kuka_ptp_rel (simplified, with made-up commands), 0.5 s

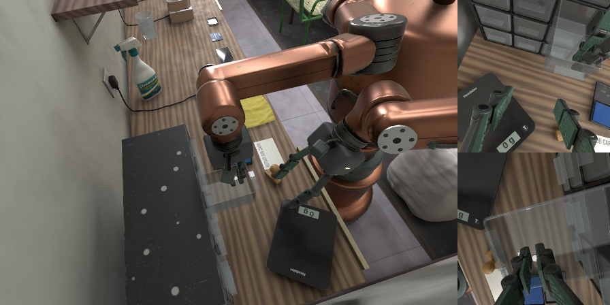R joints 126 -12 127 73 73 92 88, 701 -124 178, -6 3 -100, 87 -49 -6, 10. L joints 127 51 -111 96 -75 44 -143, 642 -1 208, 46 -26 -85, -49 -87 0, 68. Torso joints 338. Camera 899 102 746, -35 -44 -83, -71 70 -7

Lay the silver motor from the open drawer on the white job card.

R: PTP_REL {A1 2.04, A2 3.91, A3 -0.58, A4 -6.04, A5 -2.81, A6 3.85, A7 2.91}
R: GRIP(8.5)
L: PTP_REL {A1 0.06, A2 0.05, A3 0.03, A4 0.03, A5 0.03, A6 0.05, A7 -0.01}
